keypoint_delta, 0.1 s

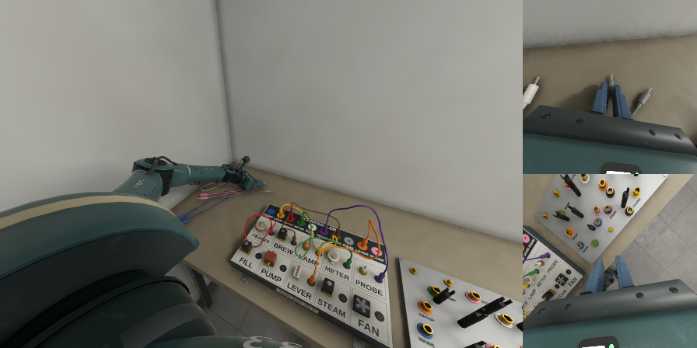R 381 350 9, 23 97 12, 44 1 -90, 22. L -7 520 682, 66 59 46, 57 0 -82, 11. Base. Head 40 34. Camera 536, 0 56 83, 100 0 0

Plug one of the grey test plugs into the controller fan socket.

R500500500 L500500500493500509506501490 B500500500
